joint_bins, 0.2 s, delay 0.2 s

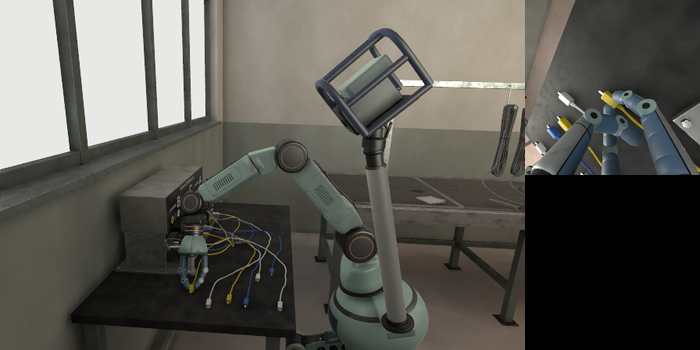R joints -6 20 91 27 58 74, 512 154 19, -5 41 -91, 10 -91 -41, 19, tips 0 29 103, 12 1 148, -11 1 148. Torso joints 45. Base. Camera 253 1047 599, 5 -97 -24, -100 -6 3

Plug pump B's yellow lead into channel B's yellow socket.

129 121 128 129 131 143 6 128 128 128 128 128 128 128 128 128 128 128 128 128
